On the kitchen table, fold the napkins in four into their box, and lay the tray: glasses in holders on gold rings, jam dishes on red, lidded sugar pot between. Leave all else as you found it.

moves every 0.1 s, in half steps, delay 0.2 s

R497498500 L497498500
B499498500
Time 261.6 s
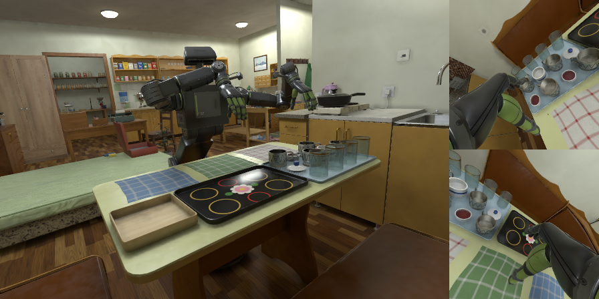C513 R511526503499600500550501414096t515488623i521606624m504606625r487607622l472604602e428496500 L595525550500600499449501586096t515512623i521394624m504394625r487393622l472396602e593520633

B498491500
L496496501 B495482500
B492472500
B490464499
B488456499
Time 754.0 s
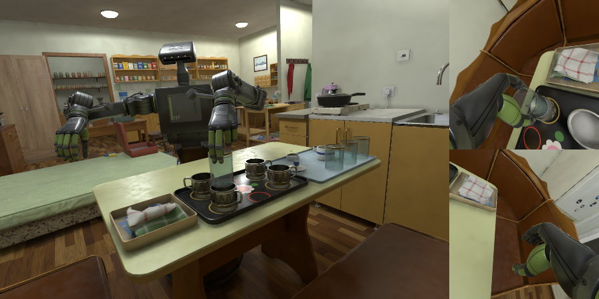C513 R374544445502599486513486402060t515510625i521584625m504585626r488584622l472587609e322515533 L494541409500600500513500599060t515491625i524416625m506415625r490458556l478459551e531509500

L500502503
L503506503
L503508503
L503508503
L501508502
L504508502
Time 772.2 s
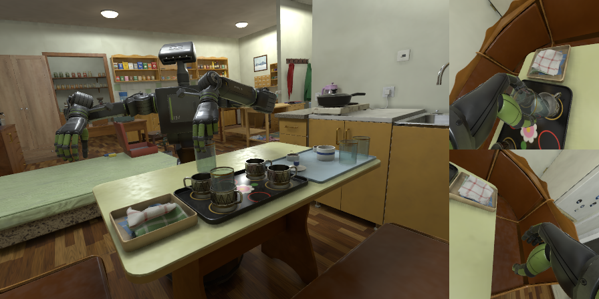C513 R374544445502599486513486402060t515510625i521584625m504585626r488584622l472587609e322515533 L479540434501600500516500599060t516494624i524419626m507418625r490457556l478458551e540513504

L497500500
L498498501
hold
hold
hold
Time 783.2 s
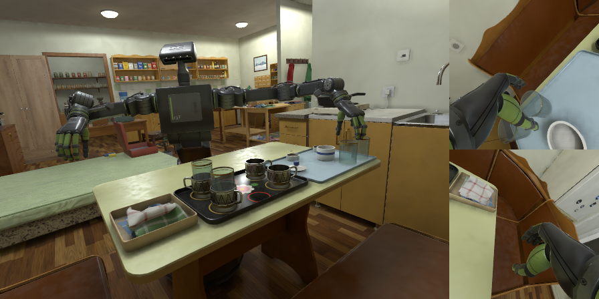C513 R375544445501599486513486402060t515510625i521584625m504585626r488584622l472587609e322516533 L623550485499600500465499594089t515505625i524401626m506402626r490460566l479461559e582506575

hold
hold
L496498501
hold
L497496500
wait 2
L498502501
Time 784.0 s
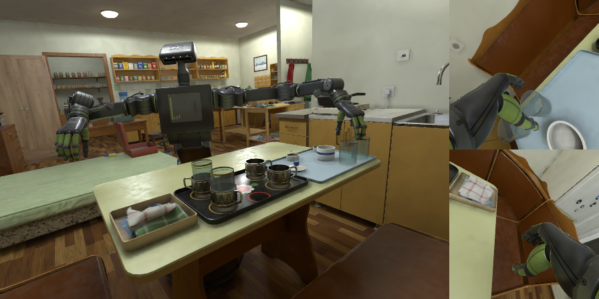C513 R375544445501599486513486402060t515510625i521584625m504585626r488584622l472587609e322516533 L622550485500600500465499594089t515505625i524401626m506402626r490460566l479461559e582506575

L498510501
L497520503
L497526503
L498526501
L498528501
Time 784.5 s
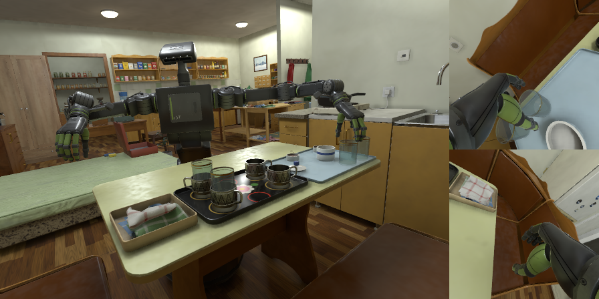C513 R375544445501599486513486402060t515510625i521584625m504585626r488584622l472587609e322516533 L622552485499600500465499594089t515505625i524401626m506402626r490460566l479461559e582506575

L498522501
L498512501
hold
hold
L497498500t500497500i500504500m500504500
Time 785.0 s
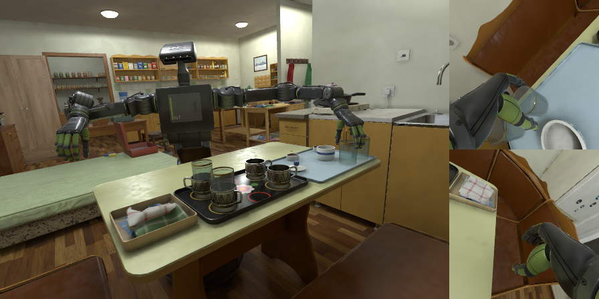C513 R375544445501599486513486402060t515510625i521584625m504585626r488584622l472587609e322516533 L622559485499600500465499594089t515505625i524401626m506402626r490460566l479461559e582506575

hold
Lt500497500m500504500
Lt500497500i500503500m500505500
L498496501i500503500
Lt500498500i500503500m501505500
Lt500498500i500503500m501505500
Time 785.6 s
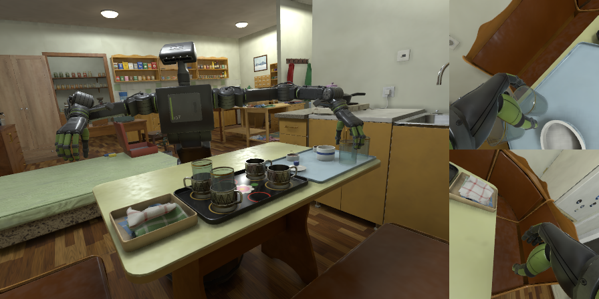C513 R375544445501599486513486402060t515510625i521584625m504585626r488584622l472587609e322516533 L622559485500600500465500594080t515501625i524406626m506407626r490460566l479461559e582506575

Li500503500m500505500
Lt500498500i500503500m500505500
Li500503500m500505500
Lt500498500i500503500m500505500
Li500503500m500505500
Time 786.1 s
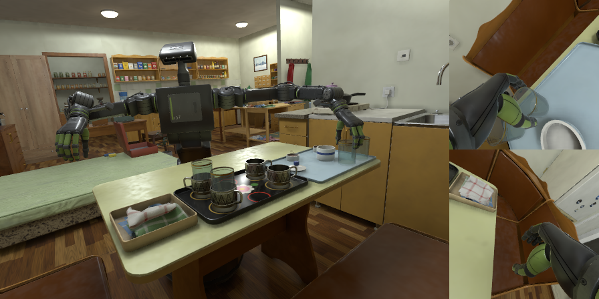C513 R375544445501599486513486402060t515510625i521584625m504585626r488584622l472587609e322516533 L622559485499600500465499594071t515498625i523411626m506414626r490460566l479461559e582506575

Li500503500m500505500
Lt500503500i500504500m500500499
hold
Li500504500
Lt500503499i500504499
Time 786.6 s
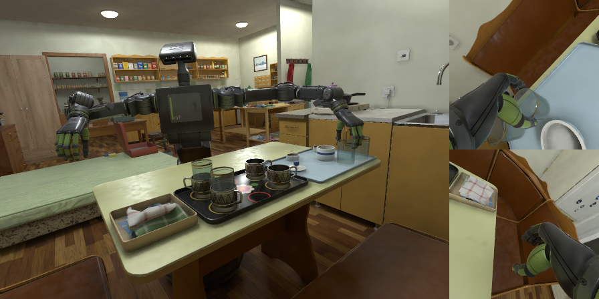C513 R375544445501599486513486402060t515510625i521584625m504585626r488584622l472587609e322516533 L622559485499600500465500594067t515499625i523417626m506418625r490460566l479461559e582506575

Li500504499
Li500505500
Lt500501500i500504500
Li500505500
Lt500494501i500501500m500502500
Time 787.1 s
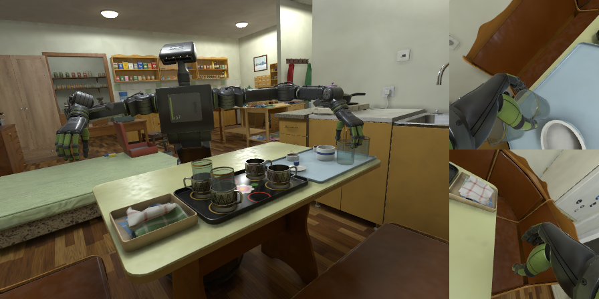C513 R375544445501599486513486402060t515510625i521584625m504585626r488584622l472587609e322516533 L622559485499600500465500594067t515502624i523422625m506418625r490460566l479461559e582506575

Lt501484501i500505500m500506500r500500498l500500498
Lt501475500i499509498m500510498r500500497
Lt501476499i499513497m500509498r500500497l501500497
Lt501476499i498516497m500510498r500500497
Lr500500497l501499498
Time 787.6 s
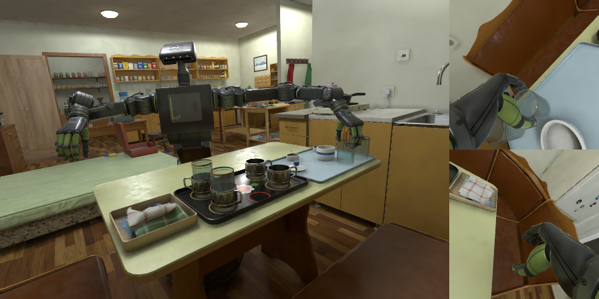C513 R375544445501599486513486402060t515510625i521584625m504585626r488584622l472587609e322516533 L622559485499600500465499594061t515497625i524422625m506421625r490460564l479461558e582506575

Lr500500497l500500498
Lt502476499r500500497l500500498
hold
Lr500499497l500499498
hold
L498492501
L498484501r500499499l500499498
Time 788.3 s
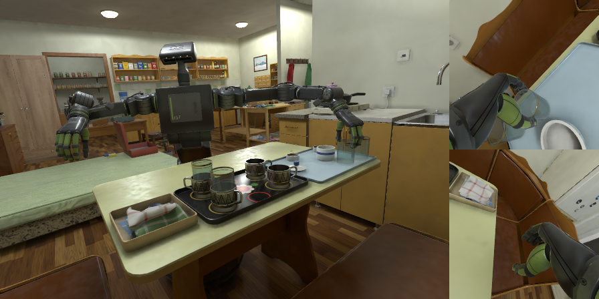C513 R375544445501599486513486402060t515510625i521584625m504585626r488584622l472587609e322516533 L622559485500600500465499594060t515497625i524423625m507422625r490460558l479460553e582506575

L497472500
L497462500
L493454498r499498499
L486448493
L477446489
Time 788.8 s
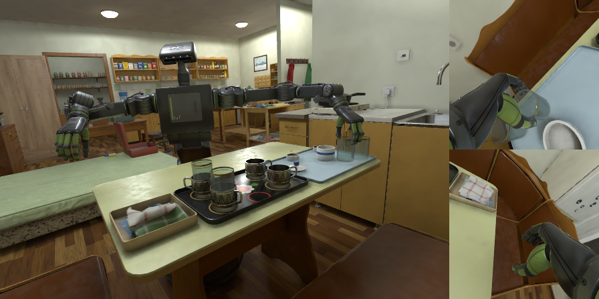C513 R375544445501599486513486402060t515510625i521584625m504585626r488584622l472587609e322516533 L622555485499600500465500594060t515497625i524423625m507422625r490459556l478458551e582506576

L470450484
L457458479
L447466472500502500500
L437476468499504498500
L431488464500506500500
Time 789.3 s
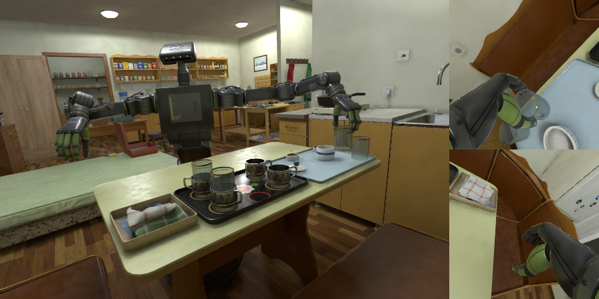C513 R375544445501599486513486402060t515510625i521584625m504585626r488584622l472587609e322516533 L616542481500600500465500594060t515497625i524423625m507422625r490457556l478458551e582506574

L424492463500508500500
L423494461500508500500e500504473
L420496461500506500500e499504472
L420496461498506501500e498506464
L420496461498508501500e498508462
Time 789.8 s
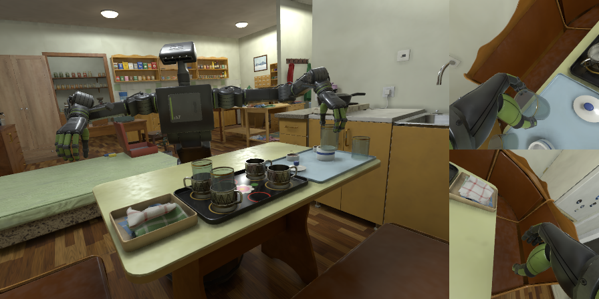C513 R375544445501599486513486402060t515510625i521584625m504585626r488584622l472587609e322515533 L595539470500600500471500596060t515497625i524423625m507422625r490457556l478458551e582508566

L420494461500508500500
L422494462500506500500
L422496460500506500500
L424496463500506500500
L424494463500508500500
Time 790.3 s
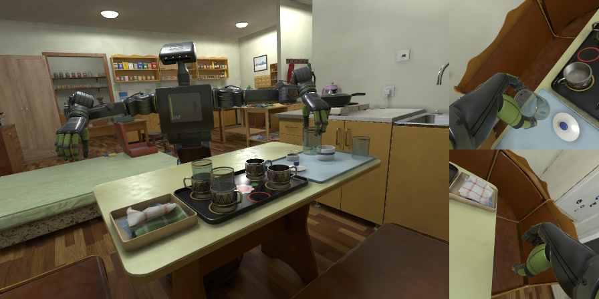C513 R375544445501599486513486402060t515510625i521584625m504585626r488584622l472587609e322515533 L576539460500600500477500597060t515497625i524423625m507422625r490457556l478458551e580510557

L426494464499508498500
L426496464499506498500
L431498467498504501500
L442500471498504501500
L456504477
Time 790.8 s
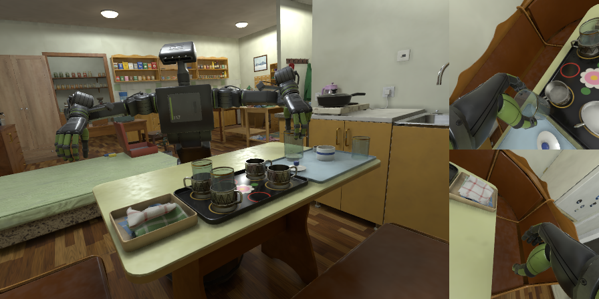C513 R375544445501599486513486402060t515510625i521584625m504585626r488584622l472587609e322515533 L556539450500600500483500599060t515497625i524423625m507422625r490457556l478458551e576512543

L463506482500502500500
L471506485
L477506489
L483504493e495496491
L489502496
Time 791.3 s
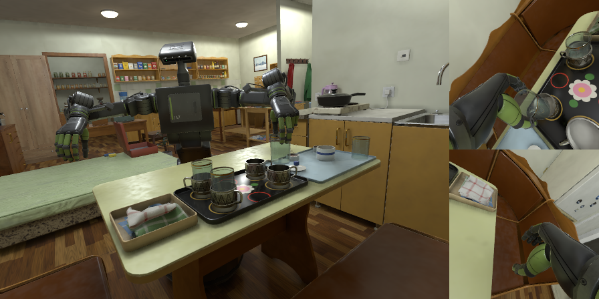C513 R374544445502599486513486402060t515510625i521584625m504585626r488584622l472587609e322515533 L544540443500600499485501599060t515497625i524423625m507422625r490457556l478458551e570514534

Lt503476499m499508498
hold
hold
hold
hold
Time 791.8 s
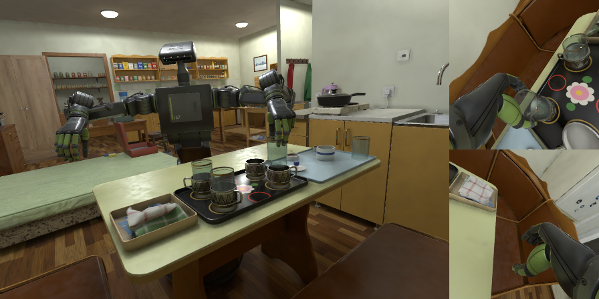C513 R374544445502599486513486402060t515510625i521584625m504585626r488584622l472587609e322515533 L542541442500600499485501599060t516498625i524423625m506422625r490457556l478458551e570513533

L501498504
hold
Lt501477499
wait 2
L502498499
L502498496
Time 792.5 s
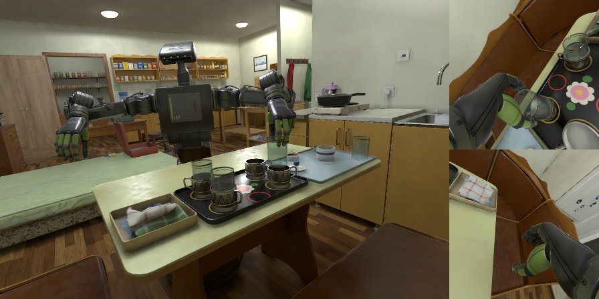C513 R374544445502599486513486402060t515510625i521584625m504585626r488584622l472587609e322515533 L542541442500600499485501599060t516498625i523423625m506422625r490457556l478458551e570514533

L503498495t500477499m501508499
L503500492
L503504495
L500506500
L500506503
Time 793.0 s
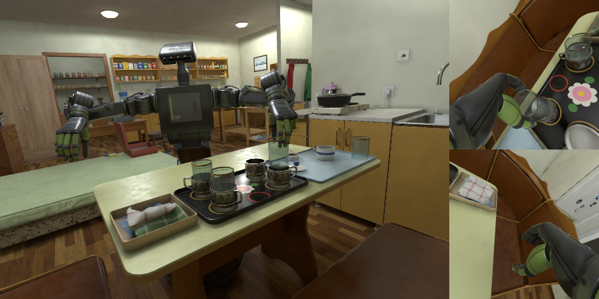C513 R374544445502599486513486402060t515510625i521584625m504585626r488584622l472587609e322515533 L543542440500600499485501599060t515498625i524423625m506422625r490457556l478458551e570514532

L500508503
L501508502
L500508500
L498508501
L498508501
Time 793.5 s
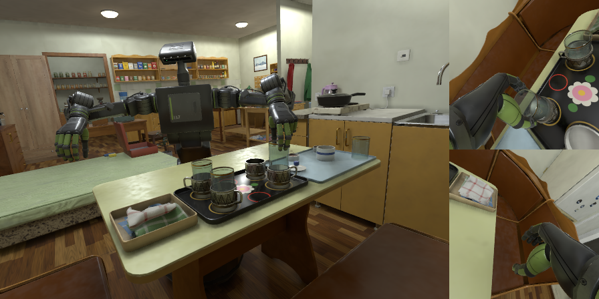C513 R374544445502599486513486402060t515510625i521584625m504585626r488584622l472587609e322515533 L543545440500600499485501599060t514498625i524423625m507422625r490457556l478458551e570515532

L500506503
L500506503
L500508503
L501508502
L501508502
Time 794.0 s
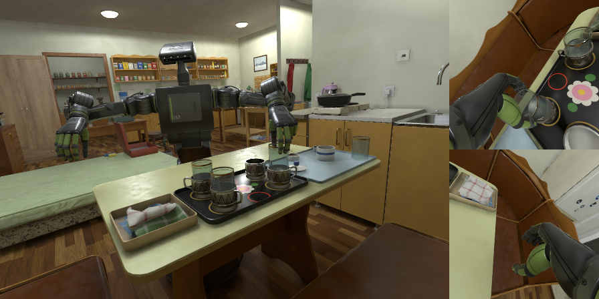C513 R374544445502599486513486402060t515510625i521584625m504585626r488584622l472587609e322515533 L542547440500600499485501599060t514498625i524423625m507422625r490457556l478458551e570516533

L500508503
L500508503
L500506503
L501508502
L500508500
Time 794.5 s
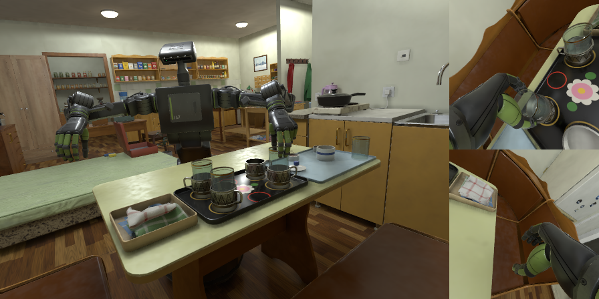C513 R374544445502599486513486402060t515510625i521584625m504585626r488584622l472587609e322515533 L543550440500600499485501599060t514498625i524423625m507422625r490457556l478458551e570517533

L498508501
L500508503
L500506503
L500504503
L498504501
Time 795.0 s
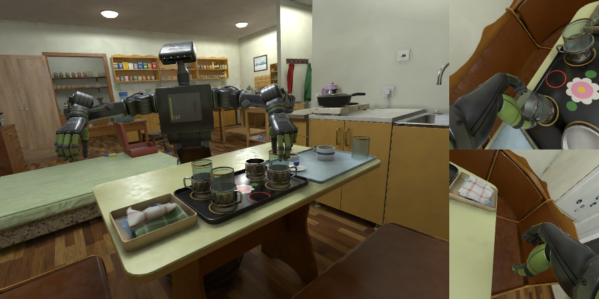C513 R374544445502599486513486402060t515510625i521584625m504585626r488584622l472587609e322515533 L543553440500600499485501599060t514498625i524423625m507422625r490457556l478458551e570518534

hold
L501502502
L500502503
L500502503
L500502503
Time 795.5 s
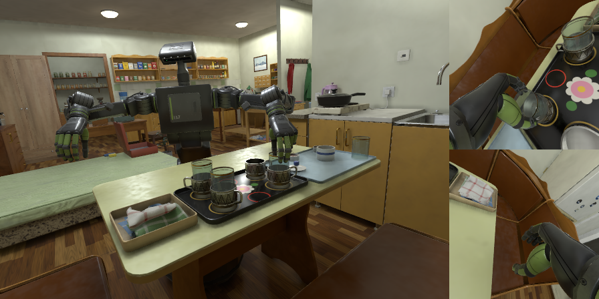C513 R374544445502599486513486402060t515510625i521584625m504585626r488584622l472587609e322515533 L543555440500600499485501599060t514498625i524423625m507422625r490457556l478458551e570518534

L501504502
L501498502t503477499
hold
hold
hold
hold
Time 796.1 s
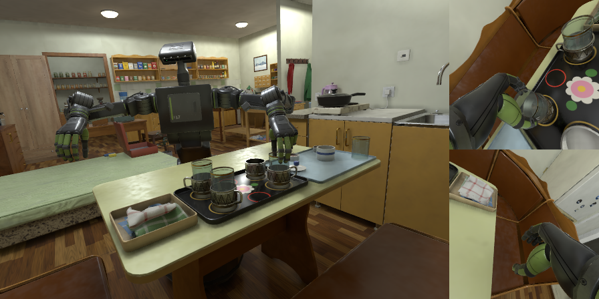C513 R374544445502599486513486402060t515510625i521584625m504585626r488584622l472587609e322515533 L543555440500600500485500599060t515498625i524423625m507422625r490457556l478458551e570519534

hold
Lt501481499i499512498m500506498
Lt500493500i500504499m500502499
Lt500501500i500499500m500499500
Lt500503500i500497500m500497500
Lt500504500i500495500m500495500
Lt500513498i499476499m500478500r500501502l500501501
Lt500510499i500480500m500480500r500502506l501502505
Lt500504500r500501504l500501504
Lt500497501i500498500m500497500r500501503l501501506
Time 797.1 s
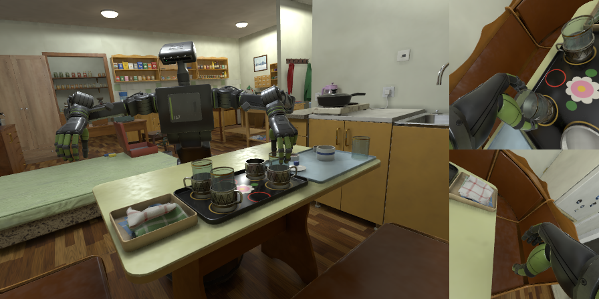C513 R374544445502599486513486402060t515510625i521584625m504585626r488584622l472587609e322515533 L543555440500600499485501599077t515505624i524413626m507413625r490457556l478459551e570519534

Lt500496501r500502504
Ll501501504
L500494503l500500502
L500490503r500500502
L498484504
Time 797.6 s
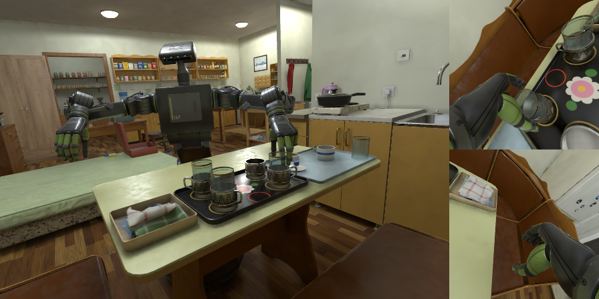C513 R374544445502599486513486402060t515510625i521584625m504585626r488584622l472587609e322515533 L543555440500600499485501599093t515507624i524400625m507400625r490461564l479461558e570519534

L500480506r500499501
L500472506r500499501
L500468506
L500468503
L500472503
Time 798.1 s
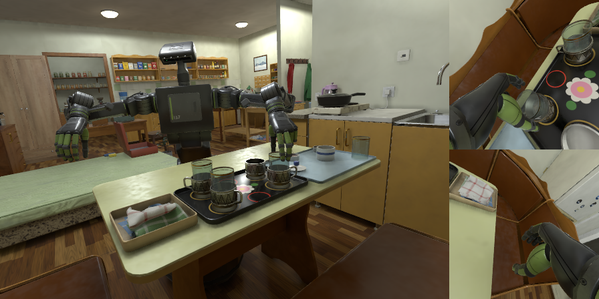C513 R374544445502599486513486402060t515510625i521584625m504585626r488584622l472587609e322515533 L542551441500600499485501599092t515507624i524400625m507400625r490460566l478461559e570517534

L500480503
L498486501
L500492500
hold
L500498503
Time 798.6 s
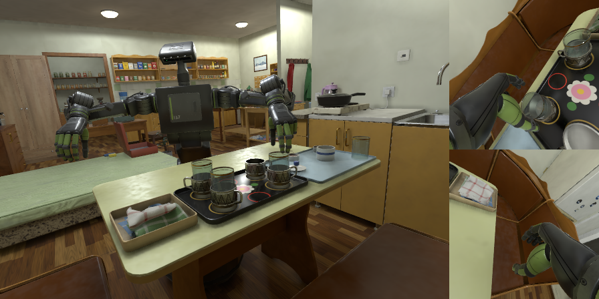C513 R374544445502599486513486402060t515510625i521584625m504585626r488584622l472587609e322515533 L542545441500600499485501599092t515507624i524400625m507400625r490460566l478461559e570515533

hold
hold
L507496505
L515496511
L530494519
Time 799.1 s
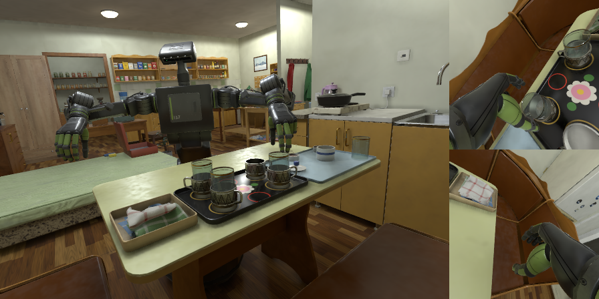C513 R374544445502599486513486402060t515510625i521584625m504585626r488584622l472587609e322515533 L542545441500600499485501599092t515507624i524400625m507400625r490460566l478461559e570515533

L544490528
L557490535500498500500
L567492540500496500500
L572494543500494500500
L575496546500492500500
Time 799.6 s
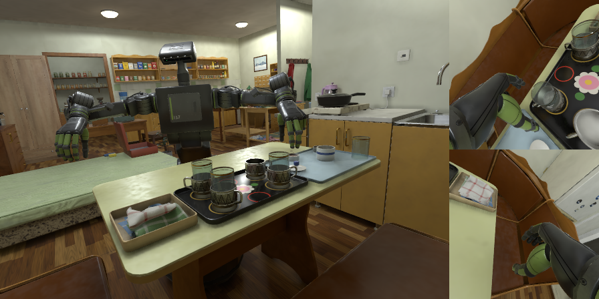C513 R374544445502599486513486402060t515510625i521584625m504585626r488584622l472587609e322515533 L555543449500600499484501599092t515507624i524400625m507400625r490460566l478461559e575514543

L578498546500490500500
L582498548500488500500
L580498549500488500500
L580500549500488500500
L580500549502488499500
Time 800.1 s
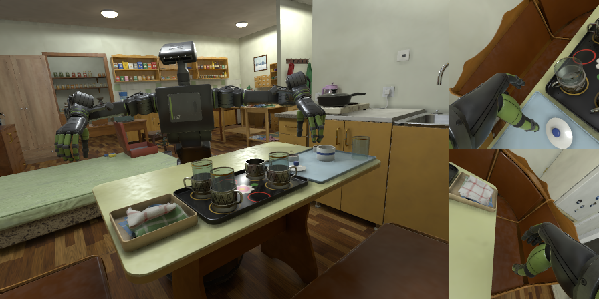C513 R375544445502599486513486402060t515510625i521584625m504585626r488584622l472587609e322515533 L574543460500600499475501597092t515507624i524400625m507400625r490460566l478461559e580512556

L579498548502490499500
L579500548500490500500
L579500548500488500500
L579500548500488500500
L578498546500488500500
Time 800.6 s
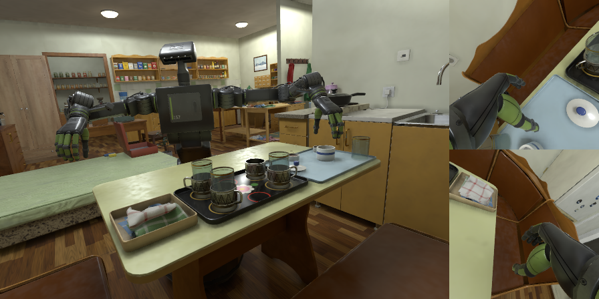C513 R375544445502599486513486402060t515510625i521584625m504585626r488584622l472587609e322515533 L596544472500600500466500594092t515507624i524400625m507400625r490460566l478461559e582508569

L582498548500488500500
L582500548502488499500
L579500548502488499500
L576500547500490500500
L571502544500492500500
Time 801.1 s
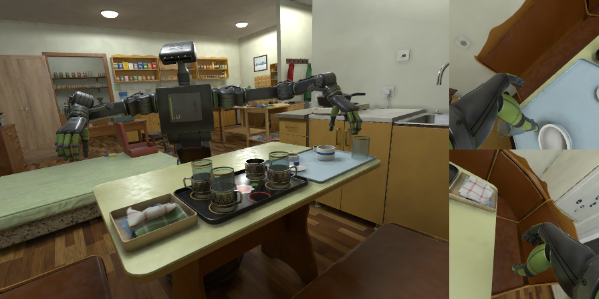C513 R375544445502599486513486402060t515510625i521584625m504585626r488584622l472587609e322515533 L618544485500600500455500589092t515507624i524400625m507400625r490460566l478461559e582504577

L566506538500492500500
L555510532
L546512528500498497500
L540512524
L533512519
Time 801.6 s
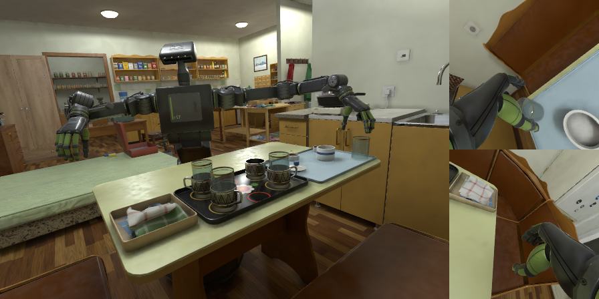C513 R375544445501599486513486402060t515510625i521584625m504585626r488584622l472587609e322515533 L636547496499600500450499586092t515507624i524400625m507400625r490460566l478461559e582504578

L522510513
L512504508
L504500505
hold
hold
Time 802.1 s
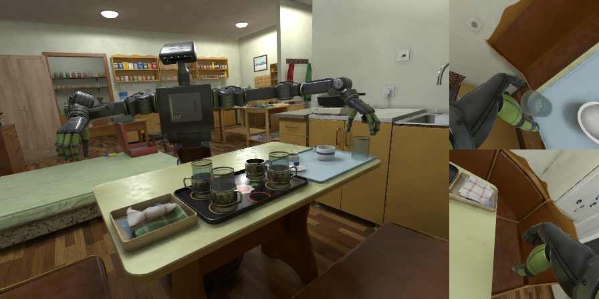C513 R375544445501599486513486402060t515510625i521584625m504585626r488584622l472587609e322515533 L643550500500600500450500586092t515507624i524400625m507400625r490460566l478461559e582505577

L498496501
hold
hold
L497496500
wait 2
L496502501
L496508501
L496518501
L497526500
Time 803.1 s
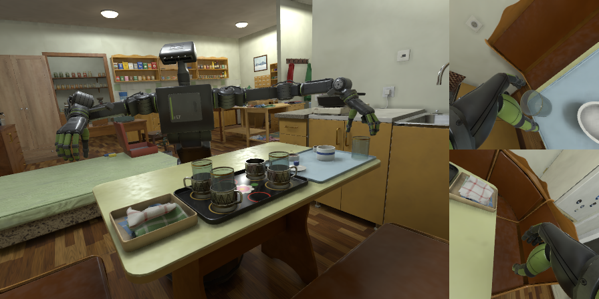C513 R375544445501599486513486402060t515510625i521584625m504585626r488584622l472587609e322515533 L643550500500600500449500586092t515507624i524400625m507400625r490460566l478461559e582505577

L497528500
L497526500
L497520500
L497514503
hold
